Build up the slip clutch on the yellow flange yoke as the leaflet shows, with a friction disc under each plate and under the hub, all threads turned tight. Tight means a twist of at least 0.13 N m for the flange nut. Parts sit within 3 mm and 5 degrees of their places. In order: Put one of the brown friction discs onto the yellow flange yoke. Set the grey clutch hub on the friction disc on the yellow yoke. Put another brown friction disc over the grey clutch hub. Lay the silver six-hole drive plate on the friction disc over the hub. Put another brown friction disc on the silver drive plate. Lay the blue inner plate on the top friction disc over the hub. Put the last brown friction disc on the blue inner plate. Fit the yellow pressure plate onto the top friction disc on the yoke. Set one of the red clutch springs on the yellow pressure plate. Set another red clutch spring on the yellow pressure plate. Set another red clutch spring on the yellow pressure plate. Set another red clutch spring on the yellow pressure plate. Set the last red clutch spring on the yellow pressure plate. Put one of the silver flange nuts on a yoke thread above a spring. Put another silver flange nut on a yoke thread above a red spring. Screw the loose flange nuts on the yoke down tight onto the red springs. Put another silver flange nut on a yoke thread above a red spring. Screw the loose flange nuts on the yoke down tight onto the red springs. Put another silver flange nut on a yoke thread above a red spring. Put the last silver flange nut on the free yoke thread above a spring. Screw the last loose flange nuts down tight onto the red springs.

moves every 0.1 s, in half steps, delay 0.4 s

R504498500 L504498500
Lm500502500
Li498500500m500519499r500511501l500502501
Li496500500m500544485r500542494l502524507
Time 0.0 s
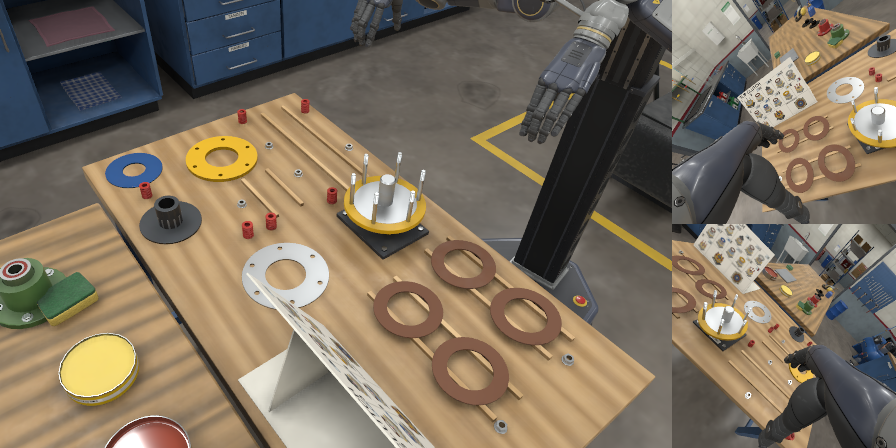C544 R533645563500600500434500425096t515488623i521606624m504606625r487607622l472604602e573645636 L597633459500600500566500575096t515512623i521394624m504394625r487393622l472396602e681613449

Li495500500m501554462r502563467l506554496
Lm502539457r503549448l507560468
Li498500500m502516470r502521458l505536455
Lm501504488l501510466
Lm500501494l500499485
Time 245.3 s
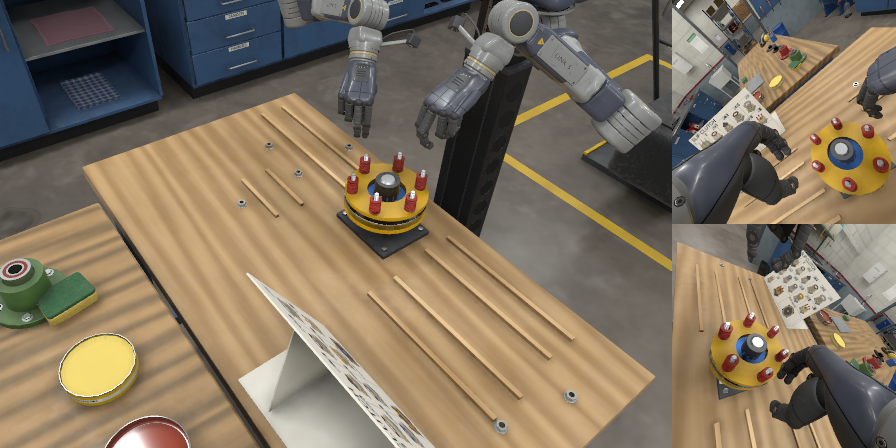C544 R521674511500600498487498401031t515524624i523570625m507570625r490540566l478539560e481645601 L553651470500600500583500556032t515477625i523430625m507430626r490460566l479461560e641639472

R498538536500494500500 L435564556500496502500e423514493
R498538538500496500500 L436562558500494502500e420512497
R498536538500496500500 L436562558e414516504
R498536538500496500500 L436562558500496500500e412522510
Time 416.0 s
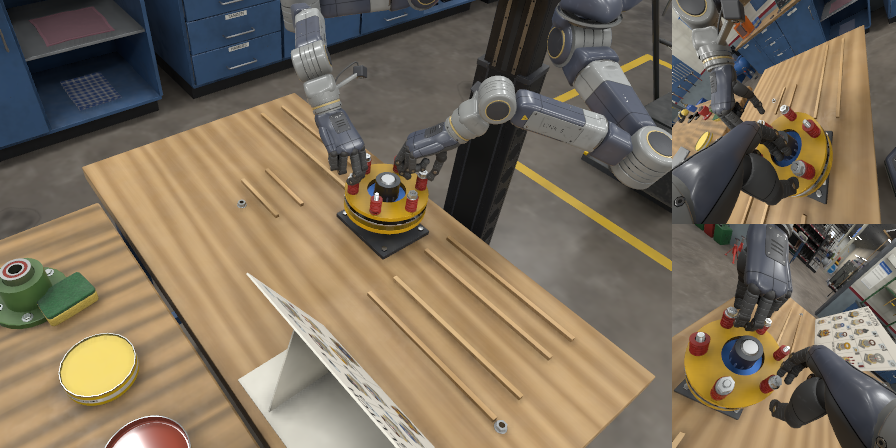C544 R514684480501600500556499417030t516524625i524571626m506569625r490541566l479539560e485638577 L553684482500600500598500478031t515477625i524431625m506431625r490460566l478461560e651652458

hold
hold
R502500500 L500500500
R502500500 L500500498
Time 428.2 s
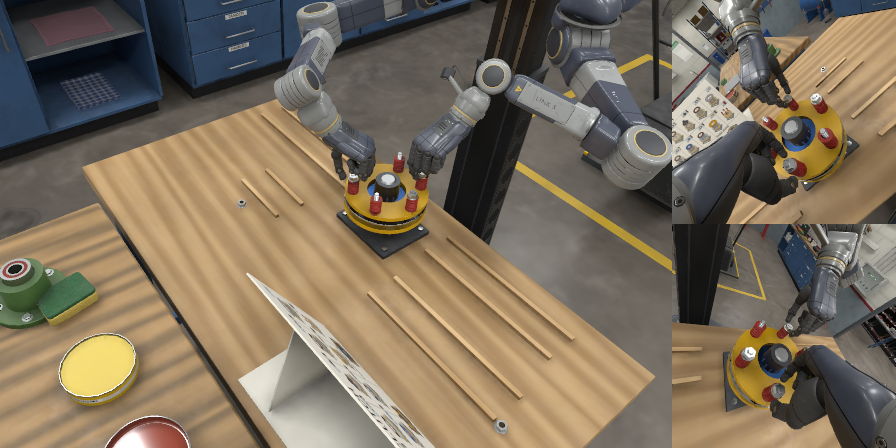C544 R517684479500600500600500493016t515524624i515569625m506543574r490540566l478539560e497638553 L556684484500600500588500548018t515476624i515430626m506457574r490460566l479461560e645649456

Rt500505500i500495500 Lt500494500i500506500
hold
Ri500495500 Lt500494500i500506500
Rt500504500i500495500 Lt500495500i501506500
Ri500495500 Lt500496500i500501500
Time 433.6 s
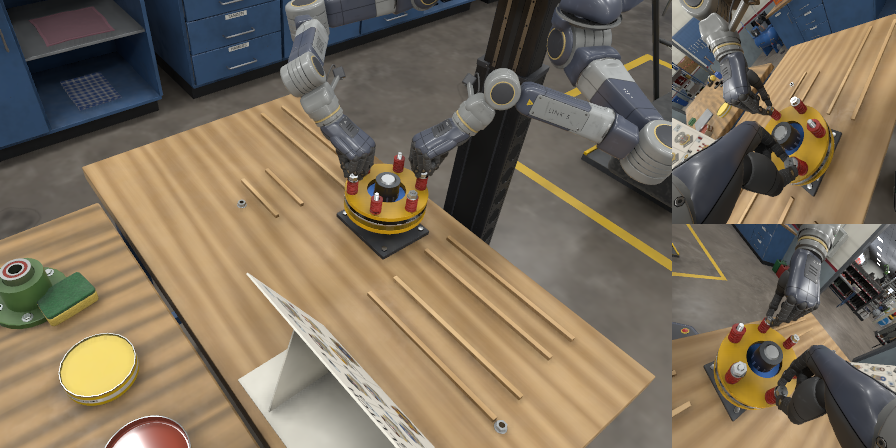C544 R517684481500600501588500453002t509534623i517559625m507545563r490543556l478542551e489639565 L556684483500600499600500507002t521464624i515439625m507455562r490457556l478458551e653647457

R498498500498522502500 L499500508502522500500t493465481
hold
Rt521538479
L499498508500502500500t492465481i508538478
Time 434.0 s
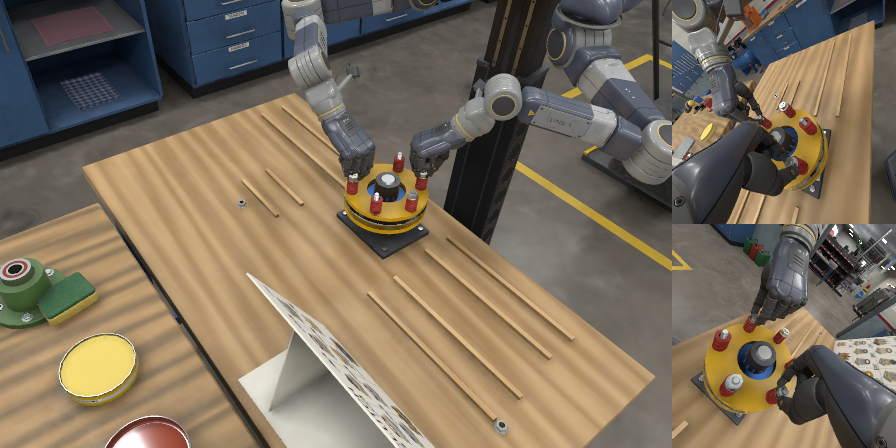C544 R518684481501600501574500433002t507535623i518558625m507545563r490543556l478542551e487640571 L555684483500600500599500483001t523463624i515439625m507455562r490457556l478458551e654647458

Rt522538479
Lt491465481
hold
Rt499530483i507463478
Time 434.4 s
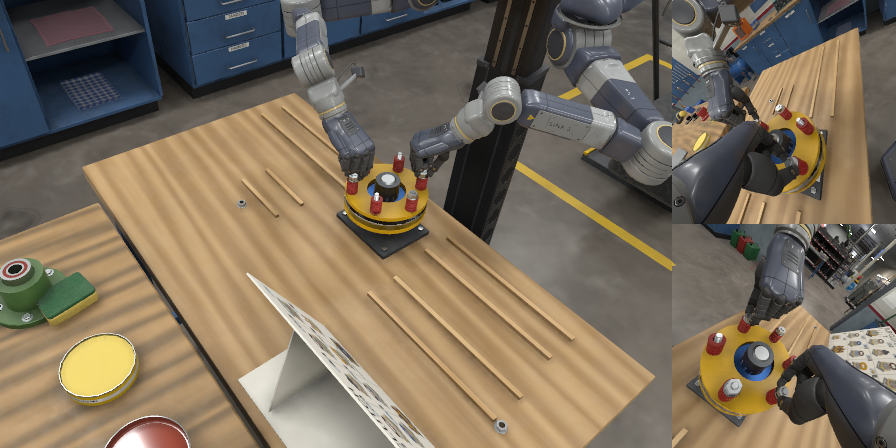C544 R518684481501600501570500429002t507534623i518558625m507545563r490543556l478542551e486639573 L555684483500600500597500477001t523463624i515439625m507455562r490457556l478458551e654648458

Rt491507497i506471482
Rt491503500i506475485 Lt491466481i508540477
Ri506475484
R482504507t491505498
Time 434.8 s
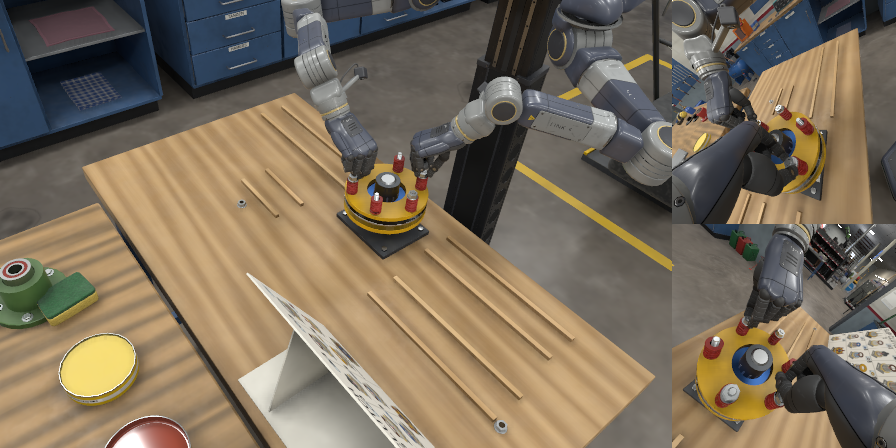C544 R520684479501600500570499429000t530562610i518547621m507545563r490543556l478542551e486639573 L555684483499600500597501477001t521463624i515438625m507455562r490457556l478458551e654648458

hold
R498500504500500500500 L498500504500500500500
Rt491503499i505475482 Lt491465481
Rt492503499i505477482
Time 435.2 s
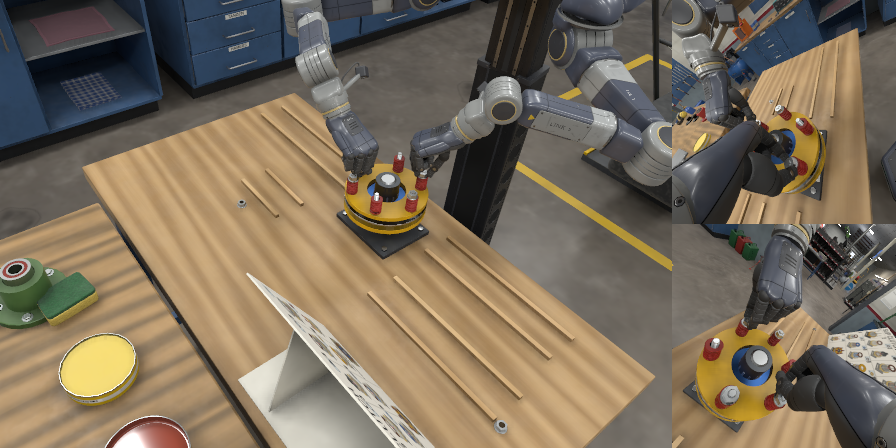C544 R520684480501600500570499429000t529562612i518547622m507545563r490543556l478542551e486638573 L555684483499600500597501477002t520463624i515438625m507455562r490457556l478458551e654648458

Ri504478482 L498498502
Rt492503500i503479483
Rt492497503i502485488m500501498r500501498l500501499
Rt491490508i499492494m500501497l500501498 Lt511484491i507534480
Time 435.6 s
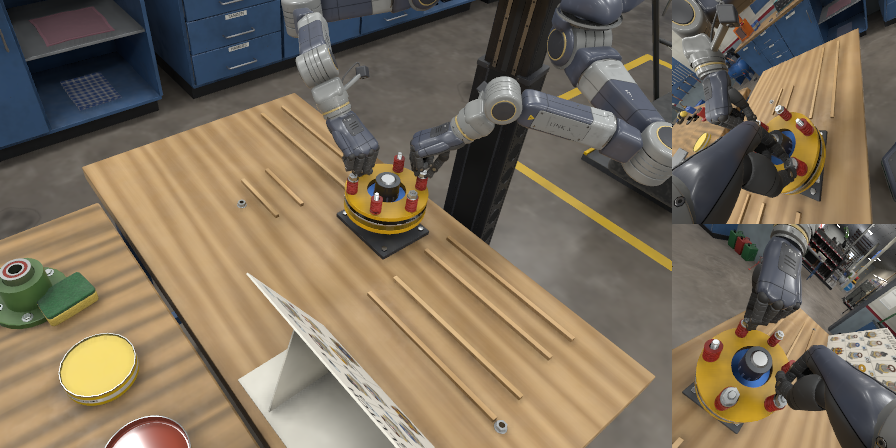C544 R520684480502600500570498429000t529561612i518545621m507545563r490543556l478542551e486639573 L555684484499600500597501477002t518464624i515439625m507455562r490457556l478458551e654648458

Rt489482511i497499497r500501498 Lt511488494i506530482m500501501
R510496503500500500500t486477513i493508501m500501497r499501498l500501498 L506496504500500500500t511488494 B500500500
Rt485477510i492514503m500501500r499500500l500500501 L506498504t510487493i506529482
Ri494513504m500499504r500499503l501499503 Lt510485492
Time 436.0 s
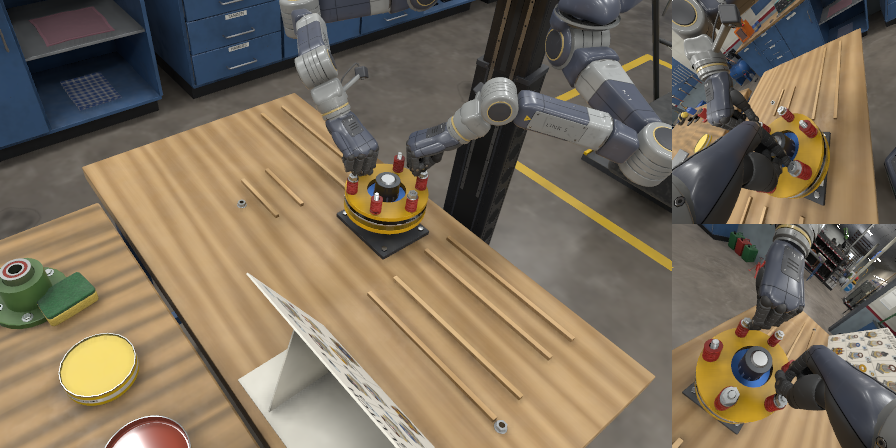C544 R520684480502600500570498429000t531562612i520546619m507545562r490543555l478542550e486639573 L553684483498600500597502477000t507442614i517448623m507454562r490457556l478458551e653648458

Rm500498506r500499504l502498504 Lt510485492i505523485
Rt497496500m500498505r500499504l501498504 L510504499500500498500t510485491i505524484
R502498502t497500499m500499504r500499503 Li506523485
Rt497501499r500499502l500499502 Lt509485490
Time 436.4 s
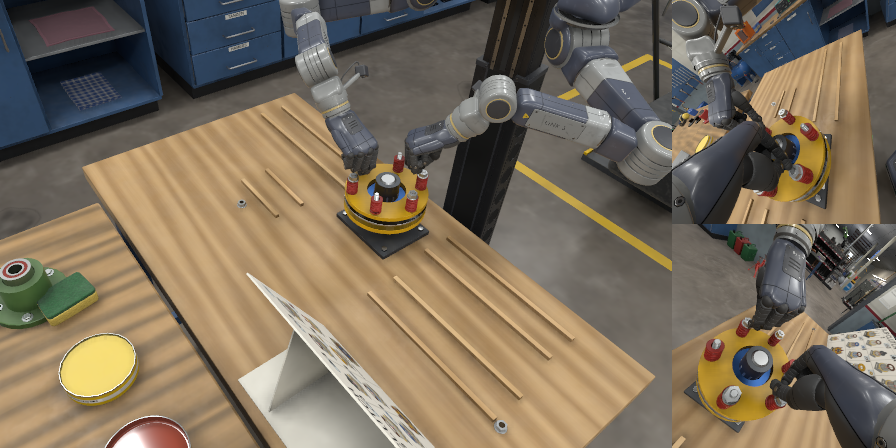C544 R520683480502600499570498428000t525543624i517553620m507546560r490544554l477543549e486639573 L552683484497600500597503477000t509444615i518454621m507454562r490457556l478458551e653648458

R504498500t497502499 L504498500500500500500i507523486
Rm499500501l501500501 Lt508485489
Rt497502499r500500501 Lt508486490
Li508521485
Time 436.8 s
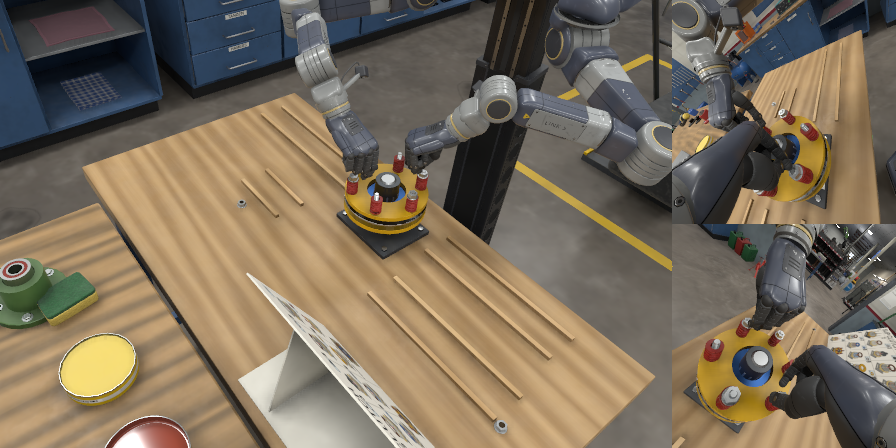C544 R520684480502600500570498428002t520534625i516559622m507544566r490542559l478541553e486639572 L552683484497600500597503477000t509443616i518454621m507454562r490457556l478458551e653648458

Lt508486491
Rt497502499 L502498502500500500500t507487492
Li508520485
Rt496502499 Li508518486
hold
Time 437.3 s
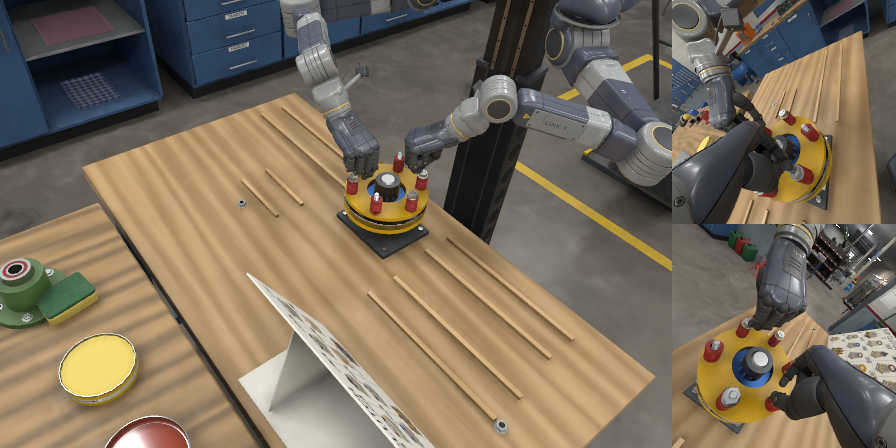C544 R520684480502600500570498428001t519535624i516559622m506543567r490542561l479540555e486639572 L552683484497600500597503477000t508444615i518455621m507454562r490457556l478458551e653648458

R502498502 Lt506488493i508517487
Rt497499500i496501500m500500502r500499501l500500501 L504500500t505495498i506504496m500500502r500500501l500500501
Rt497493500i495508500m500501503r500499503l501499502 Lt501513506i502483507m500503505r500502504l501501503
Rt497489501i495513500m500501504r500499505l500499504 Lt498531510i500464512m500502507r500502508l501502507
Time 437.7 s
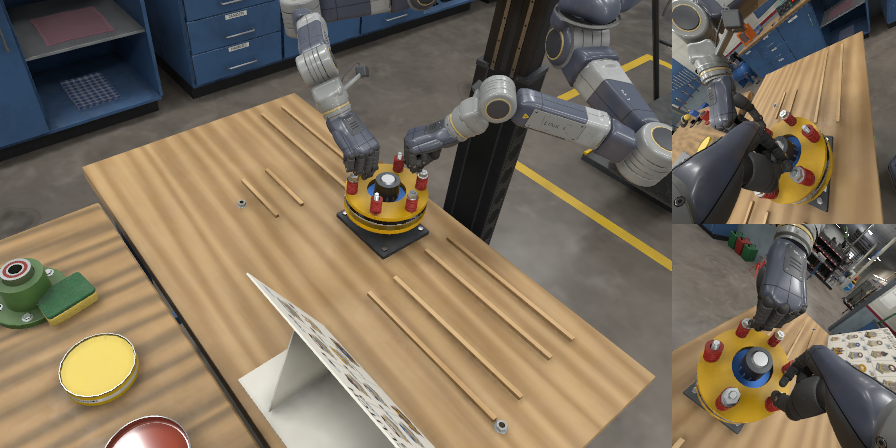C544 R520684480502600500570498428000t519536624i516559622m506543567r490542561l479540555e486639572 L551683484496600500597504477000t508444614i519460617m507454562r490457556l478458551e652648457

Rt497488501i495512500m500501504r500499503l500499504 Lt497534510i500462512m500502509r500501504l500502504
Rt496489501m500500502r500500502l500500502 Li501475506m500501507r500500502
Rt497493500m500500502r500500501l500500501 Lt503511502i500492502m500500505r500500502l500500502
Rt499498500 Lt506503501i499499501
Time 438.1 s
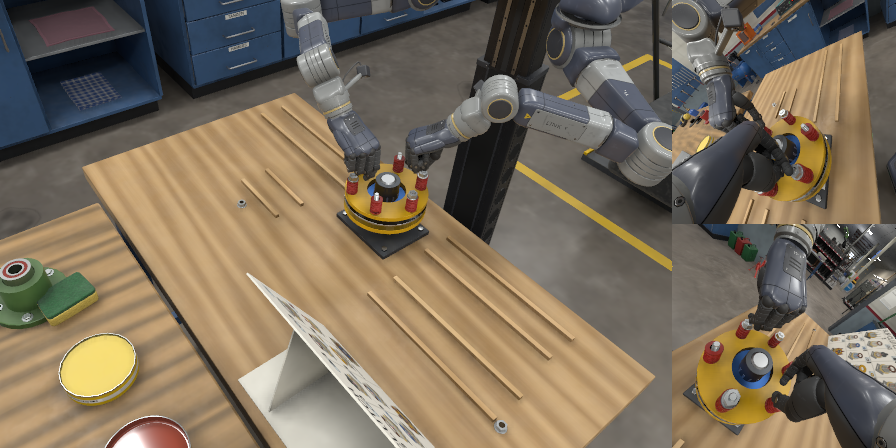C544 R521683480502600500570498429004t518535623i515565623m506544570r490541563l479540556e486639572 L552683484497600500597503477000t509448617i520459615m506456565r490458559l479459553e653648458

Rt500501500 Li498501501r500500502
Rt501502500m500499501 Lt504499499i498502500r500500502l501500501
Li498502500r500501501
Rm500500501 Lt502499499i498501500r500501501l500500501
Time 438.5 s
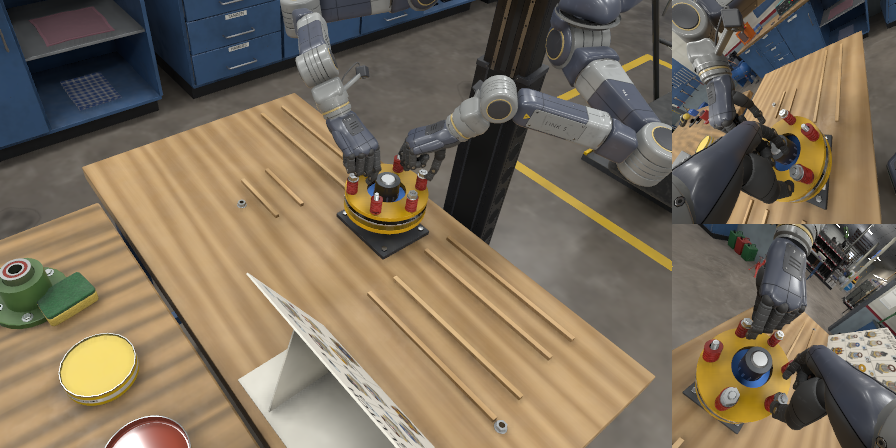C544 R520683480502600500570498428022t514522624i514575623m506544573r490540566l478539559e486639572 L552683484497600500597503477021t508478625i521427625m506457574r490459564l478461558e652648458

Lt501499500i498501500
Li498501500
Lt501499500
hold
Lt502498499i499501500
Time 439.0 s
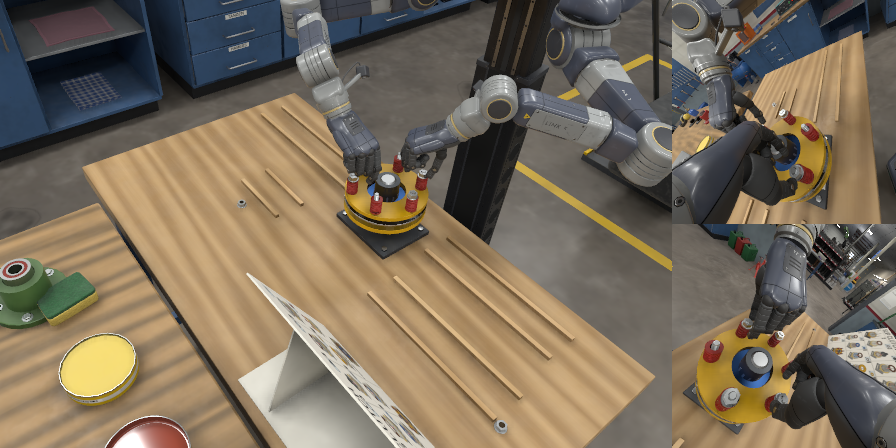C544 R520683480502600500570498428020t515524624i514575623m506543574r490540566l478539559e486639572 L552683484497600500597503477019t513477624i518429625m506456574r490460566l479461559e652648458

R488502503500500502500 L508502505500500498500
R472504502500500504500 L518506507498500494500t502498500
R476502502500500504500 L516506507498500494500
R490500503 Lt500500501
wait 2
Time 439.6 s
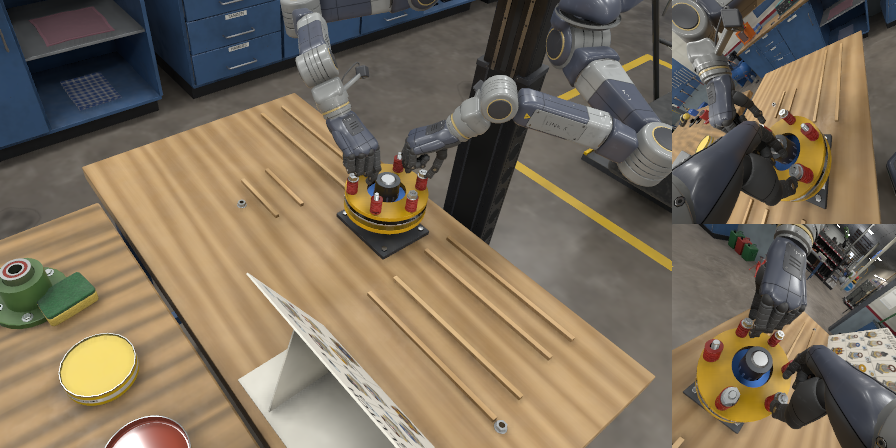C544 R519684480501600500570499429020t515524624i514575623m506544574r490540566l478539559e486639572 L553683484497600500597503477017t514476624i515431625m507456574r490460566l478461560e653648458

hold
hold
hold
hold
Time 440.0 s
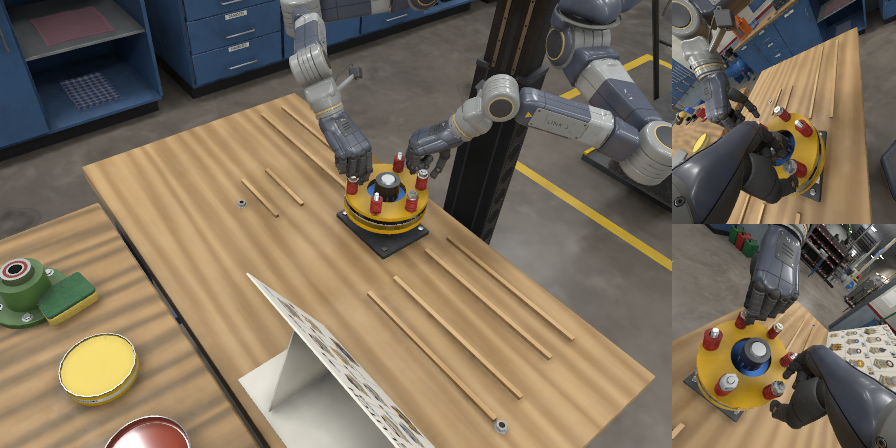C544 R516684480500600500570500428020t515524624i514575623m506544574r490540566l478539559e486639573 L555684484500600499597500477017t515475625i515431625m507456574r490460566l478461560e653648458

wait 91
R502498502500496500500t500505499i497502499m500500499 L500500502500498500500
R502498502500492500500t500498500i497505499m500500499 L500500502500496500500
R502500502500486500500i498502500m499500500 L502498502500492500500
R502500502500482500500m500500501 L502498502500490500500
R502500502500480500500i499499501 L502500502500490500500
R502498502500480500500i500498501 L502500502500490500500
R502498502500480500500 L502500502500490500500
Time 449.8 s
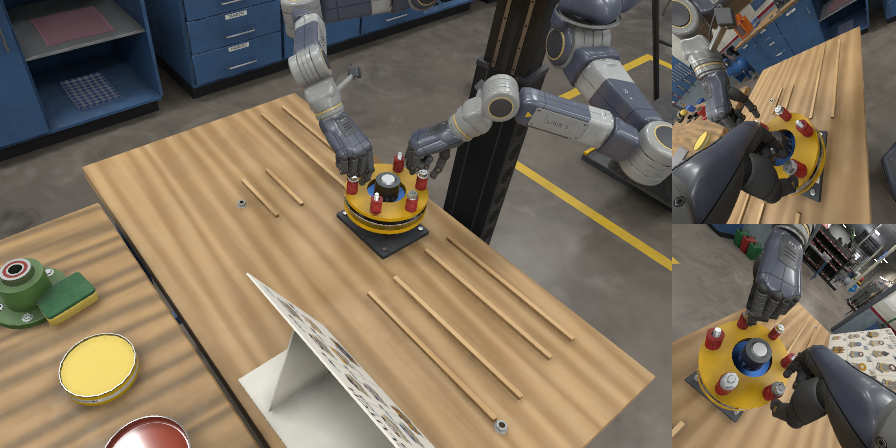C544 R516684480500600500573500432021t515525624i514579623m506544574r490540566l478539559e486639572 L555684484500600499598500479017t515475625i515431625m507456574r490460566l478461560e653648458

R502498500500480500500t500506499i501496500m500500499 L502500502500488500500
R502500502500482500500t501519495i502484497m500500497r500500498l501500498e509494479 L500500502500488500500
R504500502500482500500t503530490i504472493r500500497 L500498502500490500500
R502500502500480500500t500493501i500502501m500500501r500500501l500500501 L502498504500490500500
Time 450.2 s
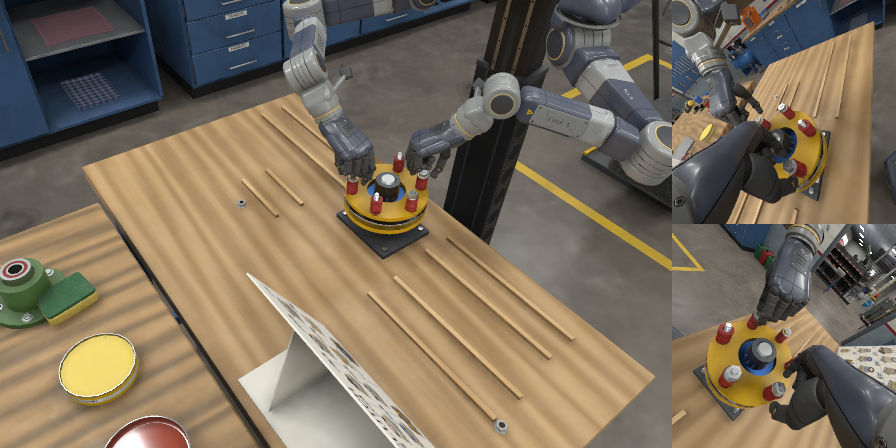C544 R516684480500600500583500444023t515522624i514578624m506543575r490540566l478539559e488640568 L555684484500600500599500487017t515475625i515431625m507456574r490460566l478461560e654648458

R504498502498480498500t500485503i499509503r500500502 L502500502500490500500
R504498502500480500500t499484503i499510503 L502500500500490500500e498494498
R504500502500482500500t499493501i499503501 L502500502500490500500
R502500502500486500500t500499500 L500498502500492500500
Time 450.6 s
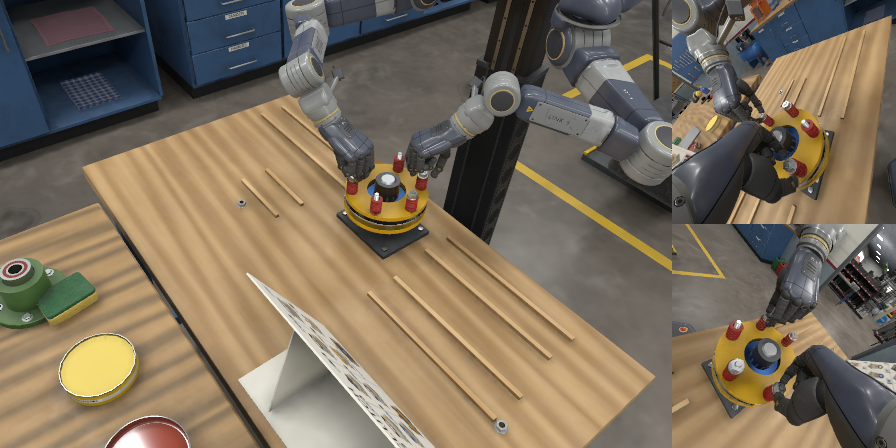C544 R516684479500600500590500456002t516536621i516563622m506543572r490540564l479539558e490639565 L555684484500600500600500496017t515475625i515431625m507456574r490460566l478461560e654648458

R502500502500490500500t500502500i500499500 L500498504500494500500
hold
R500498504500498500500 L500500502
R500498504
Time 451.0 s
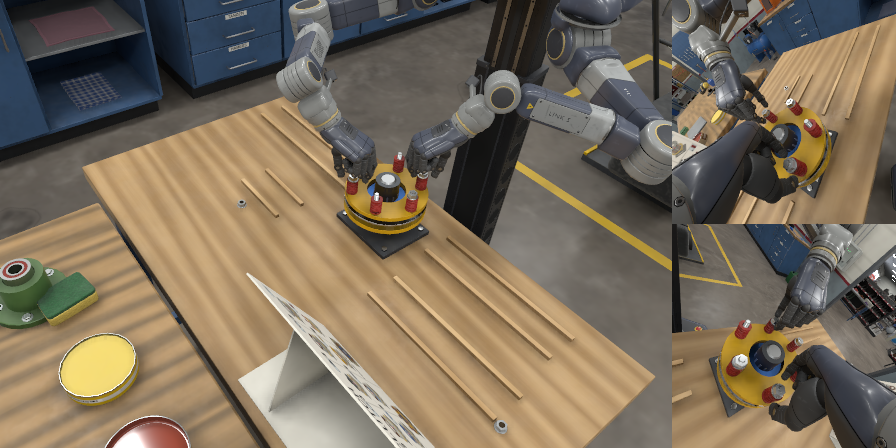C544 R517685479500600500595500470023t515520624i514573625m506543574r490540566l478539560e492639560 L555685484500600500600500503017t515475625i515431625m507456574r490460566l478461560e654647458

hold
Rt500504500i500496500 Lt500494499i500503500
Rt500505500 Li500504500
Rt500505500i500495499 Lt500494500i500504500
Rt500504500i500495499 Li500504500
Rt500504500 Lt500497500i500504500
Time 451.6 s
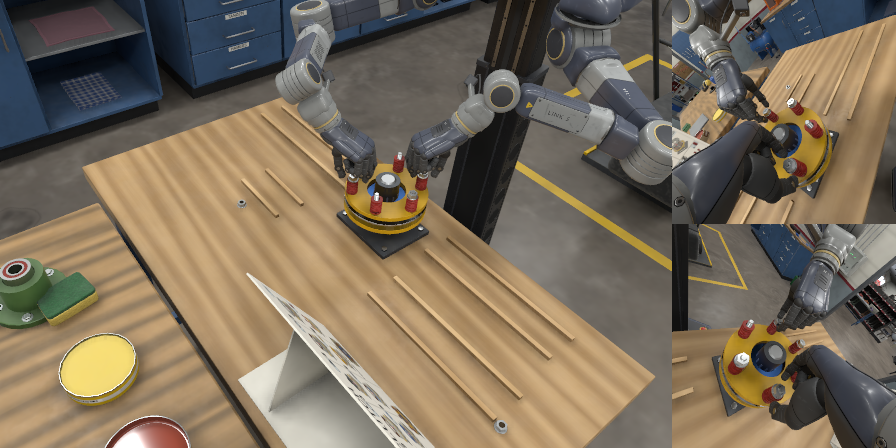C544 R517684479500600500596500473021t515522624i515573625m506543574r490540566l478539560e493639559 L555685484500600500600500505017t515475625i515431625m507456574r490460566l478461560e654647458

Rt500504500 Lt499495500i500504500
Rt500504500 Li499500500
Rt500505500i500499500 Lt500493498i501507498m500500499
Rt500499500 Lm500500498r500500498l501500499
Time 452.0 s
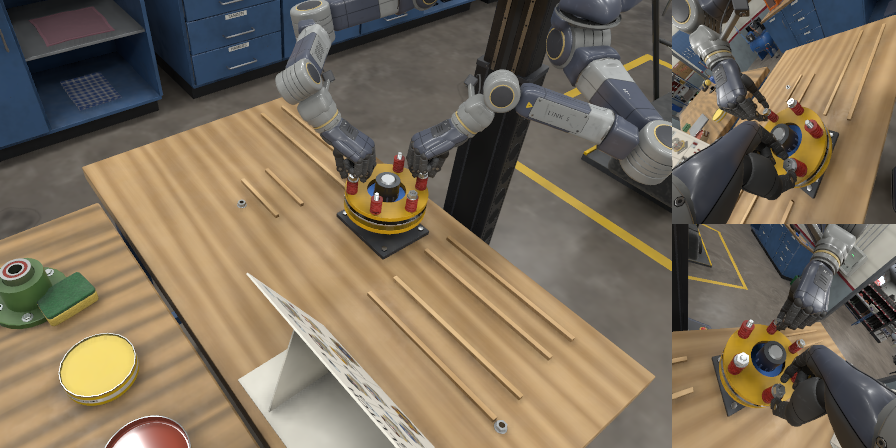C544 R517685479500600500596500473012t515528624i515567625m506543574r490540566l478539560e493639559 L555685484500600500600500505008t516469625i515435625m507456574r490460566l478461560e654647458

Lt501492498i501509498l501500498
Ri499499500 Lt501491498i501509498m500500498r500499498
Lt501490497i502510497m500500498r500499498l500500498
Rt500507498i500499499l501500499 L502500502t501489497i502511497m500500498
Rt502519494i502487495m500500498r500500498l501500498 Lt501488496i502512496r500500498
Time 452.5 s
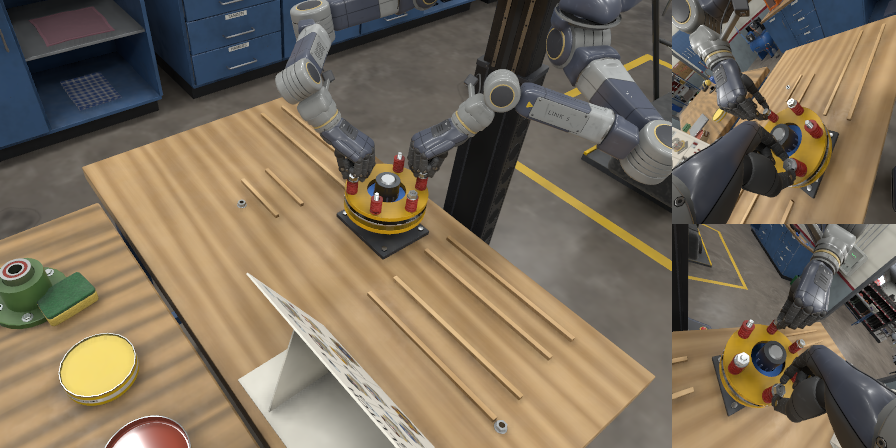C544 R517684479500600500596500473007t515532625i515565625m506543574r490540566l478539560e493639559 L555684484500600500600500505004t515466625i515438625m507456574r490460566l478461559e654647458

Rt502520494i502485495m500500497r500500497l501500497 Lt501487496i502513496m500500498l500500499
Rt501514496i501491498m500500497r500500497 Lt501485495i502515495
Rt501514495i501490497m500500497r500500497l500500498
Rt502515495i502488497m500500497l500501498 Lt502483494i503516494r500499499l500499499
Rt502517494i502487496r500501498 Lt502482494i503518494m500500499
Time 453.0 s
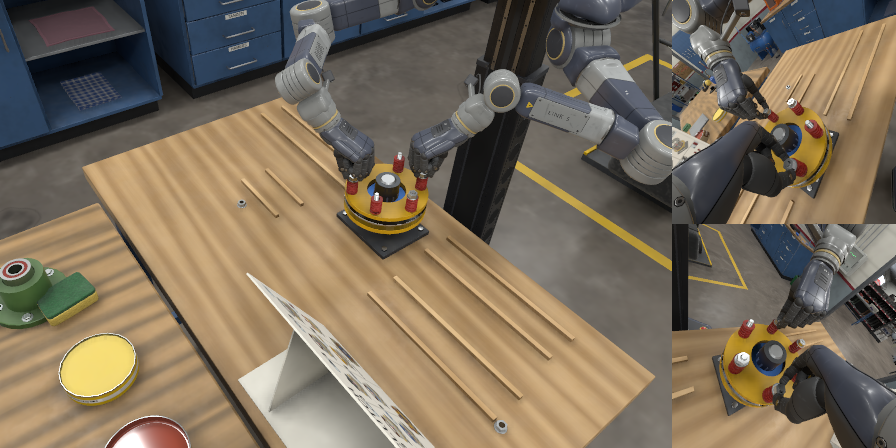C544 R517685479500600500596500473003t515534623i516562623m506543573r490540565l479539558e493639559 L555684484500600500600500505003t515466625i516439625m507456570r490459562l479461557e654647458

Rt502518493i502485495m500500498l500501499
Rt502520493i503484495r500501498l500500499 Lt502480493i503520493r499500499
Rt502521492i503483494l500500499
Rt503522491 Lt502478491i503522491m500500499l500500499
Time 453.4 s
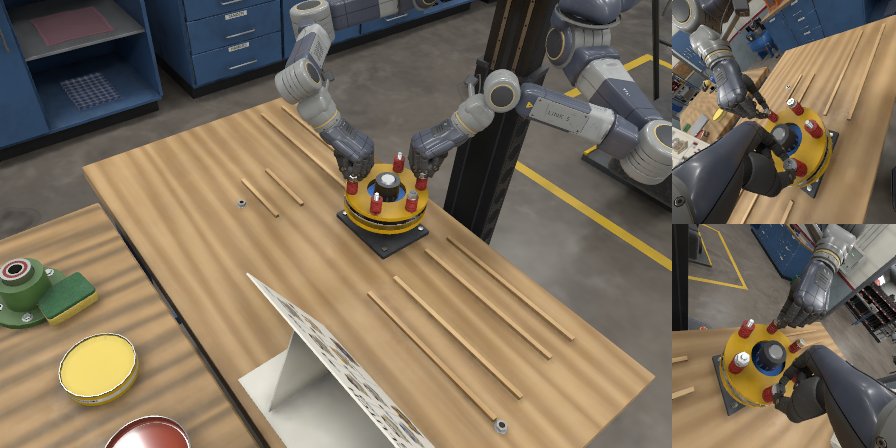C544 R517684479500600500596500473003t515534624i516561624m507544569r490540562l479540556e493639559 L555684484500600500600500505003t515465624i516439625m507456569r490459561l479460555e654647458

Rt503524491i503482493m500500499
Rt503525490i503481492 Lt503476490i505524490m500500499r500499499
Ri503480491r500501499l500501499
Rt504526489i504479491m500501499 Lt503474489i505526489m500500499l501500499
Rt503528488i504478491
Rt504529487i504477490 Lt503472488i505527487m500500499r500500499
Lt504471487i506528487m500500499
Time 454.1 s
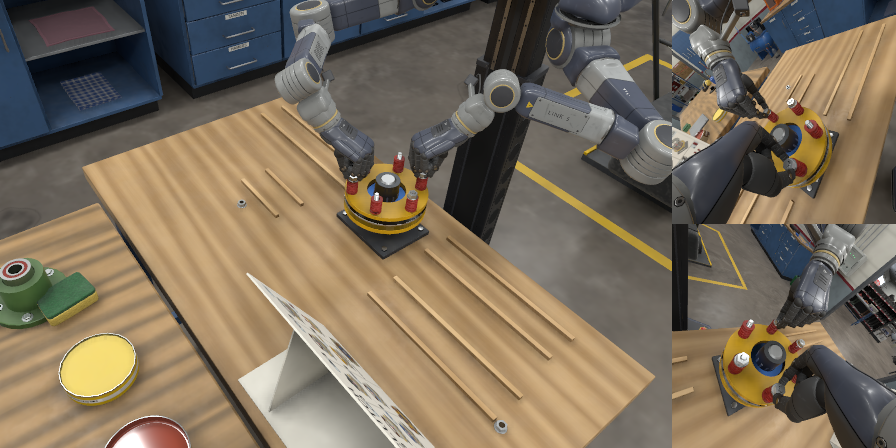C544 R517684479500600500596500473002t515534624i516561624m507544567r490541560l478540554e493639559 L555684484500600500600500505003t515465624i515439625m507456568r490459560l478459554e654647458

Rt504531486i504476489m500500499r499500499l500500499 Li505529486r500500499
Rt504531485i503474487 Lt504469486i506530486m500500499l500499499
Rt504532484m500500499 Lt504468485i506531485r500499499
Rt505533484i505473487m500500499r500501499
Rt505534483i505472486l501500499 Lt505466483i507532483m500499499r500500499
Rt505535482i505471485m500500499 Li507533483r500500499l500500499
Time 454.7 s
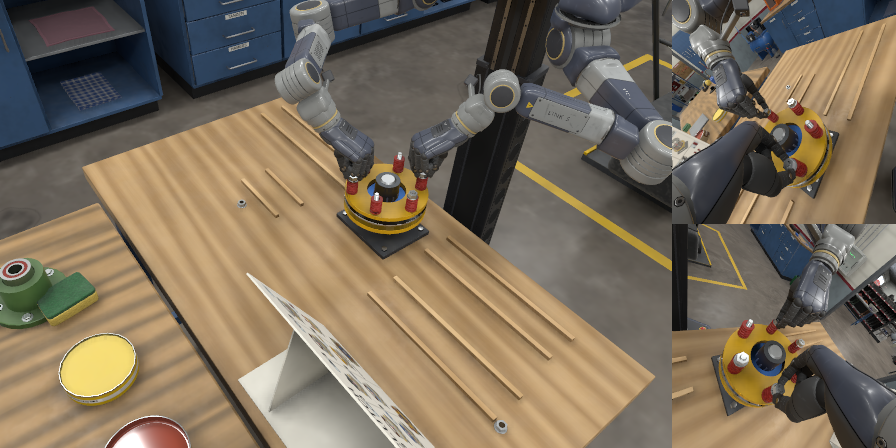C544 R517684479500600500596500473002t515535624i516560624m507545565r490542558l478541553e493639559 L555684484500600500600500505002t516465624i516439625m507456566r490458559l479459553e654647458

Lt505465482i507534482m500500499
Rt506537481i506469484r500500499 Lt505464481i508535481
Lt505463481i508536480m500500499r500499499
Lt505463480i508537479
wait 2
R504500504500514500500 L500500502500512500500
R504500504500526500500 L500500502500526500500
R504500504500530500500e484502529 L500498502500530500500
R504500504500532500500 L500500502500532500500
